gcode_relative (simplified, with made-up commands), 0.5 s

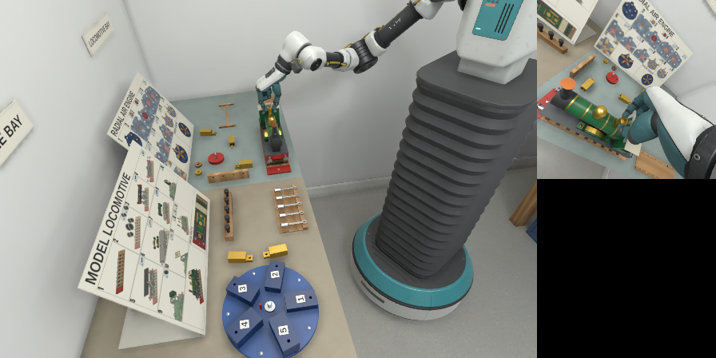R 472 -462 1008, 0 0 -100, 87 -49 0, 5, tips 16 32 124, 16 60 125, 7 45 63, -10 42 56, -22 42 50. Base. Camera 1020 343 1553, -40 -62 -67, -80 59 -8

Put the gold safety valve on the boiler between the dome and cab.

G91 G1 X0.0 Y0.0 Z0.0 A0.0 B0.0 C0.0 S11.8
M100 (thumb) -6.4 -16.6 4.1
M100 (index) 2.5 16.3 4.2
M100 (middle) 0.0 0.0 3.2
M100 (ring) 0.5 -0.5 1.3
M100 (little) -0.4 -1.0 2.3
